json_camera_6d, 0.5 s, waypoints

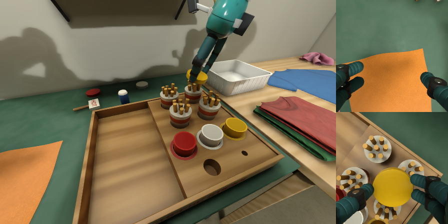R 79 -105 308, -24 64 73, 50 -56 66, 49, tips 0 -33 145, 12 32 146, -12 33 147. L -374 -7 192, -2 64 77, 100 -6 7, 77, tips 0 48 145, 12 -46 146, -12 -46 146. Base. Head -20 40. Camera 271, 0 -76 -64
{"right": {"position": [0.079, -0.105, 0.308], "rotation": [-0.829, -0.528, 0.182, 0.502, -0.562, 0.657], "gripper": 0.049, "thumb": [0.000, -0.033, 0.145], "index": [0.012, 0.032, 0.146], "middle": [-0.012, 0.033, 0.147]}, "left": {"position": [-0.374, -0.007, 0.192], "rotation": [-0.089, -0.763, 0.640, 0.996, -0.057, 0.070], "gripper": 0.077, "thumb": [0.000, 0.048, 0.145], "index": [0.012, -0.046, 0.146], "middle": [-0.012, -0.046, 0.146]}, "base": [0.000, 0.000, 0.000], "head": [-0.350, 0.700]}

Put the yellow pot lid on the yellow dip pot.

{"right": {"position": [0.162, -0.030, 0.255], "rotation": [-0.943, -0.272, 0.193, 0.325, -0.614, 0.720], "gripper": 0.034, "thumb": [0.000, -0.024, 0.143], "index": [0.012, 0.026, 0.145], "middle": [-0.012, 0.026, 0.146]}, "left": {"position": [-0.374, -0.007, 0.192], "rotation": [-0.089, -0.763, 0.640, 0.996, -0.057, 0.070], "gripper": 0.076, "thumb": [0.000, 0.048, 0.145], "index": [0.012, -0.046, 0.146], "middle": [-0.012, -0.046, 0.146]}, "base": [0.000, 0.000, 0.000], "head": [-0.349, 0.700]}
